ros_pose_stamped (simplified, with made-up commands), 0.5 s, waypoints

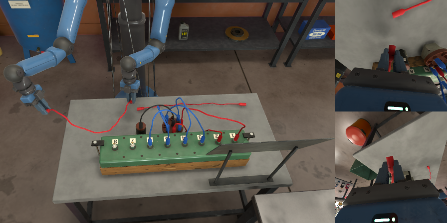R 637 -360 1047, 14 32 -94, -97 24 -6, 18. L 497 33 965, 22 3 -98, 27 96 9, 18. Base. Camera 1398 158 2038, -61 5 -79, 2 100 5
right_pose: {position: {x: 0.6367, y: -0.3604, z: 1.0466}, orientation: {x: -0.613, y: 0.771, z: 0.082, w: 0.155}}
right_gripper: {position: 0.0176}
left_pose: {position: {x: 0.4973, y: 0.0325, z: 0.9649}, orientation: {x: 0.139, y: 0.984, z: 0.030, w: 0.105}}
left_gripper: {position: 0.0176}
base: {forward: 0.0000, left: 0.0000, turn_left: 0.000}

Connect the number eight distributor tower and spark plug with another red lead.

right_pose: {position: {x: 0.6933, y: -0.2273, z: 1.0465}, orientation: {x: -0.491, y: 0.793, z: 0.164, w: 0.321}}
right_gripper: {position: 0.0000}
left_pose: {position: {x: 0.5425, y: 0.0913, z: 1.0074}, orientation: {x: -0.135, y: 0.950, z: 0.070, w: 0.272}}
left_gripper: {position: 0.0000}
